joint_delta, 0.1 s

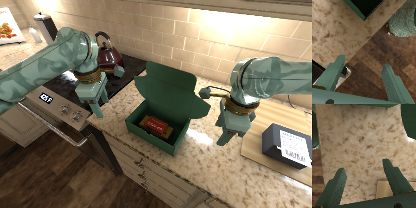R joints 107 53 -104 129 123 -99 30, 360 -205 147, 1 0 -100, 97 -24 1, 60. L joints 77 39 -63 107 135 -139 26, 451 188 168, -1 0 -100, -100 1 1, 61. Torso joints 387. Base. Head 0 46. Camera 130 -2 512, 70 0 -72, 0 -100 0

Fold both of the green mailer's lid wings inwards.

R500498500499500500501500 L498501501500499500498500 B497530470
